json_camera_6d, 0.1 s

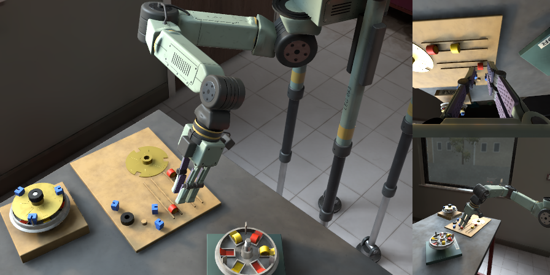R -52 116 1183, -34 83 43, 54 55 -64, 24. Base. Camera 1780, 0 -73 -68
{"arm": {"position": [-0.052, 0.116, 1.183], "rotation": [0.767, -0.016, 0.641, 0.542, 0.550, -0.635], "gripper": 0.024}, "base": [0.000, 0.000, 0.000]}

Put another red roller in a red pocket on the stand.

{"arm": {"position": [-0.056, 0.120, 1.186], "rotation": [0.723, -0.010, 0.691, 0.579, 0.555, -0.597], "gripper": 0.024}, "base": [0.000, 0.000, 0.000]}
